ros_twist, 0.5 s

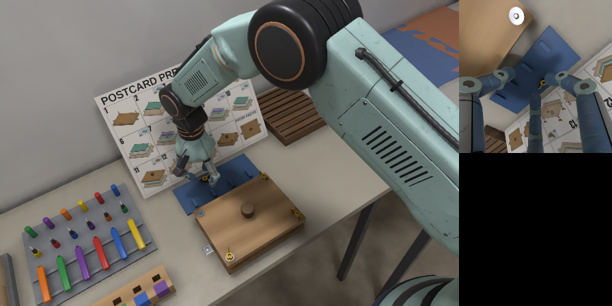R 547 221 874, -1 0 -100, 96 29 -1, 42, tips 0 -40 147, 20 12 147, -20 11 147. Base. Camera 0 334 1559, 63 -22 -75, -42 -90 -8

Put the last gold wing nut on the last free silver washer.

twist: {linear: {x: 0.070, y: -0.017, z: -0.072}, angular: {x: 0.00, y: -0.01, z: -0.35}}
gripper: {position: 0.000}
thumb: {thumb_x: 0.000, thumb_y: 0.051, thumb_z: -0.014}
index: {index_x: -0.046, index_y: -0.026, index_z: -0.026}
middle: {middle_x: 0.044, middle_y: -0.026, middle_z: -0.026}
cmd_vel: {linear: {x: 0.000, y: 0.000}, angular: {z: 0.000}}
